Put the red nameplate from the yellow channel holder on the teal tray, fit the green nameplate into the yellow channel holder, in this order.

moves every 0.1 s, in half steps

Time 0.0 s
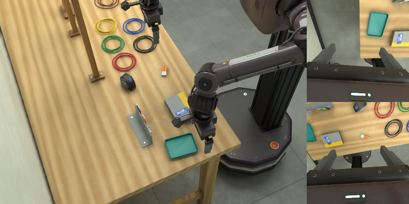C556 R487762508500600500470500595110e514677577 L529782404500600500470500595110e596678409

R501498504 L501498504
R503504503 L501504504
R503518503e498522494 L503518501e492520501
R501534502e498538494 L503532501e494536502
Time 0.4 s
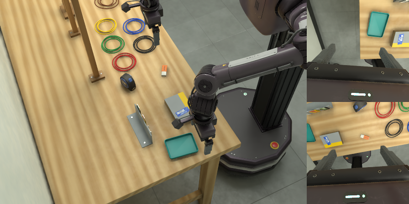C556 R488764508500600500470500595110e514679577 L529784404500600500470500595110e596679409

R501542502e500544494 L501540502e494544502
R501536502e501540496 L501534502e494542502
R501522504e501530496 L501522504e494528502
hold
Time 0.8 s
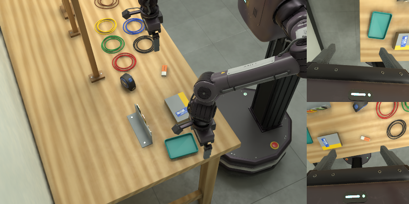C556 R487772508500600500470500595110e514687577 L528792404500600501470500595110e596688409

L503498503
R503500503
hold
hold
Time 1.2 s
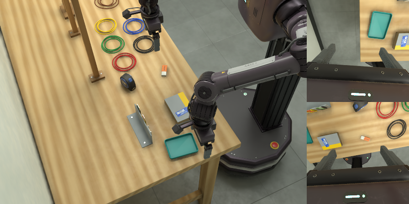C556 R487772508500600500470500595110e514688577 L529792404500600500470500595110e596688409

R500506494496494501460
R498512482492486503460
R494518472491478505460
R493524462489472506500
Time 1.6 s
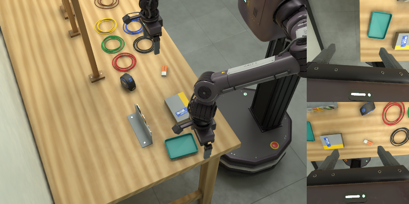C556 R486774504498600495460504592097e513689576 L529792404500600500470500595110e596688409

R492526458487468505460
R492526458485468505460
R492526460486468507460
R494524460486468507467e495514487
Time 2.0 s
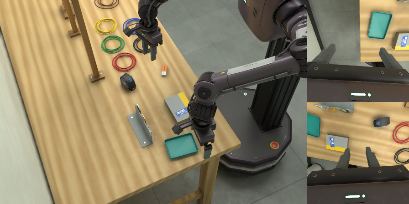C556 R484781493497599484436511576032e511693574 L528792404500600500470500595110e596688409

R494524460486468507500
R493524462486468507500
R495524462485466505500
R495524462485466505500
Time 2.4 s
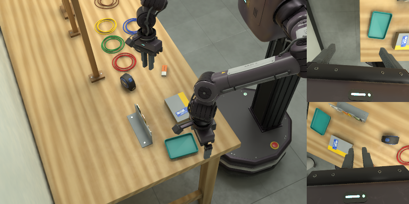C556 R482787483498596472418514556020e510697572 L529792404500600500470500595110e596688409

R496522463486468507500
R496522463486468507500
R496522463485468505500
R496522463485468505500e496522478
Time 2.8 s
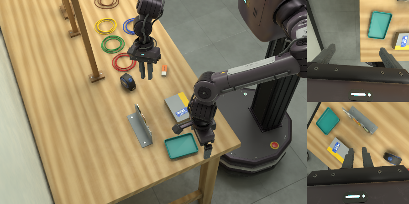C556 R481792475502592462407515532020e508702569 L529792404500600500470500595110e596688409

R496522463485468505500
R495520462486468507500
R497522463486468507500
R497522463485468505500
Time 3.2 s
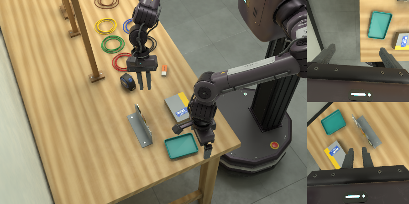C556 R480797467507589454401513510020e508707563 L529792404500600500470500595110e596688409

R497524463485468505500
R496524463486468507500
R495524462486468507500
R497524461485470505500
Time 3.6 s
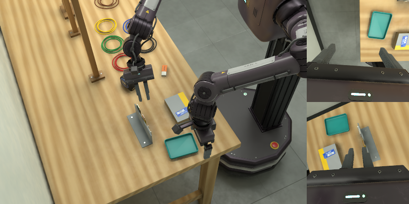C556 R478803456517583447402507480020e509715556 L528792404500600500470500595110e596688409

R497524461485470505500
R496522463487470507500
R498518471489476506500
R501512478491484503500
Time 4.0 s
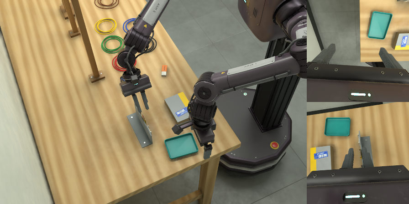C556 R477808448525579445408501460020e513725545 L528792404500600500470500595110e596688409

R501504491
R503500501498498501500
R502498506
hold
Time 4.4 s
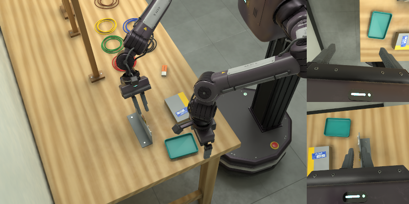C556 R477809447526579444409500458020e514728543 L528792404500600500470500595110e596688409

hold
hold
R504496505
R507496508
hold
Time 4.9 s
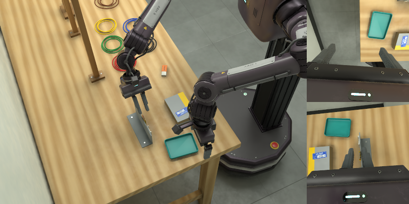C556 R477809448526579444409500458020e513727544 L529792404500600500470500595110e596688409

hold
hold
hold
R501510502
R499524503501500502500
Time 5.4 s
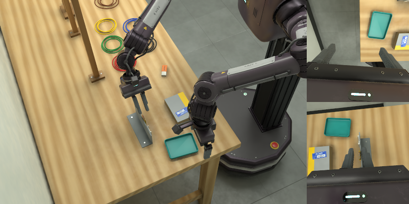C556 R477810448526579444409500458020e514728543 L529792404500600500470500595110e596688409

R499534503
R501536502
R503534503
R504526505
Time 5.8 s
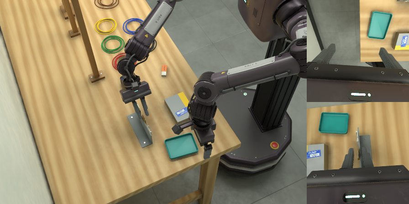C556 R476818447526579444409500458020e517735540 L528792404500600500470500595110e596688409

R502514506
R504502505
hold
R504496505500500500480
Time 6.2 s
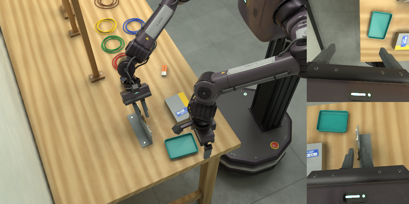C556 R476820447525579444409500458020e518737539 L529792404500600500470500595110e596688409

hold
hold
hold
hold
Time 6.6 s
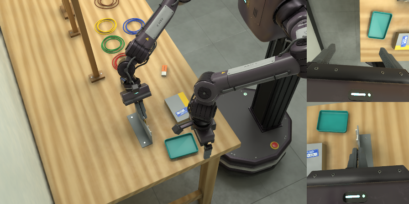C556 R477820447526579444409500458001e518738538 L529792404500600500470500595110e596688409

hold
hold
hold
R502476506
R502452506
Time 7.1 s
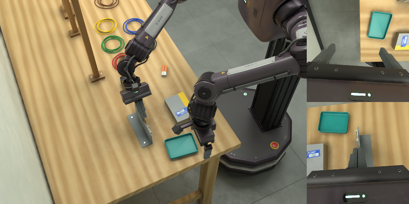C556 R477817447526579444409500458000e517736539 L528792404500600500470500595110e596688410

R502436506
R507432502499502503500
R533444484495500510500
R559464464490498520500e491444516
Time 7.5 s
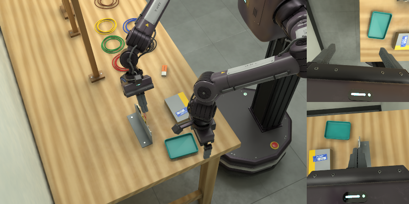C556 R481805444521579442409494459000e513724545 L528792404500600500470500595110e596688409

R578490451488500527500e499462504
R585510447487500528500e504492494
R584524445487498528500e509518482
R581532446486500526500e513530472
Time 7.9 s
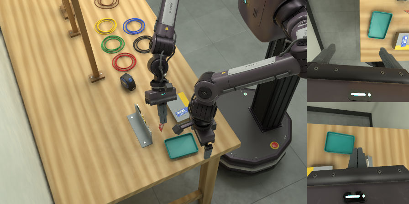C556 R499808432505576435413471460000e513719545 L529792404500600500470500595110e597688410

R574548453488500521500e517554469 Le492504501
R566556460491500516500e517578471
R551548469494500513500e519572481
R535538484496500508500e517554483
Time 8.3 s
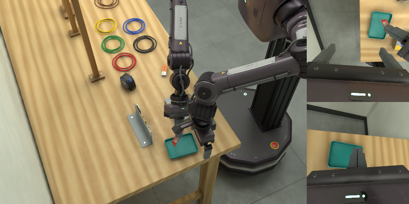C556 R511819423496572431417459462000e517732539 L528792404500600500470500595110e596688409

R517518494e511530490
R506502500
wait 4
R501498502
hold
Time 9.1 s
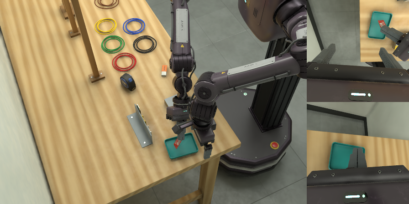C556 R512821422496571430417458462000e518736539 L529792404500600500470500595110e596688409

R501500502
hold
hold
R501510504
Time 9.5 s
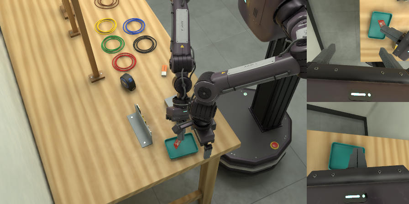C556 R512821422496571430417458462000e518736538 L529792404500600500470500595110e596688409

R500524506
R500528506
R499524504500500500516
R501514504
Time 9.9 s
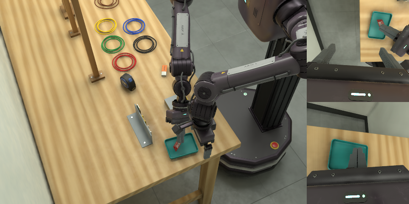C556 R512827422496572430417458462000e519740538 L528792404500600500470500595110e596688409

hold
hold
hold
hold
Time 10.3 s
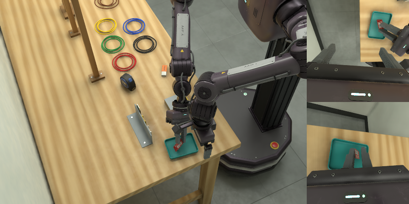C556 R512827423496572430417458462016e519740538 L529792404500600500470500595110e596688409

hold
hold
R511508507
R521522512
R528528513e506534504
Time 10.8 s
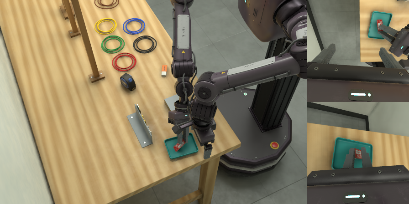C556 R514830423496572430417458462016e519742538 L529792404500600500470500595110e596688409

R529526515e504538511
R529510517e498522513
R522486515500500500504e492498513
R502458518501500497500e482476515
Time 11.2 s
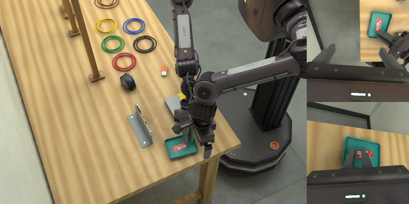C556 R520831427496572431417459462016e518746542 L529792404500600500470500595110e596688409

R479434524504500492500e474458522
R455428535506500487500e471452532
R441430542507500485500
R431442550509500482500
